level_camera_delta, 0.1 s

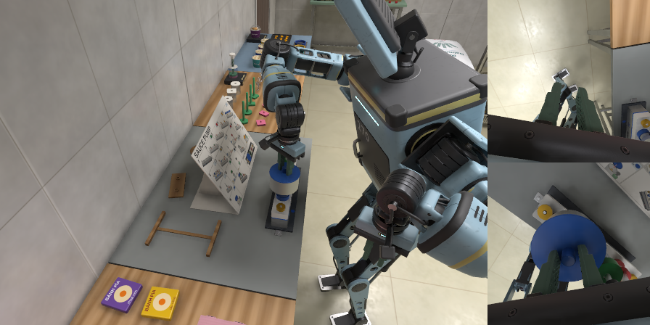R 119 704 803, -1 100 0, -64 0 77, 27. L 279 640 418, -1 100 0, -81 0 58, 22. Base. Camera 916, -2 64 77, 100 3 0

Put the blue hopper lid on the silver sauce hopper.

R500487500500500500505 B500500500
